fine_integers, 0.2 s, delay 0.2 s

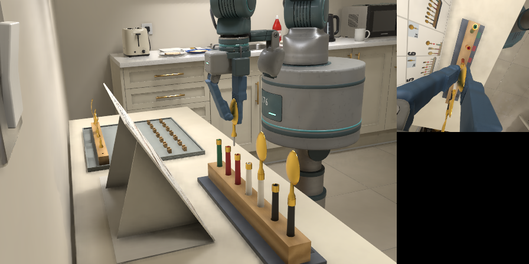R 461 404 209, 0 -1 -100, -100 -1 0, 8. Base. Camera 787 1184 444, -28 -91 -30, -95 31 -4
46118,40422,20902,22311,-22058,112,777,0,0,0

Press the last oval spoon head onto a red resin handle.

45815,41517,20683,22349,-22047,58,0,4,12,0
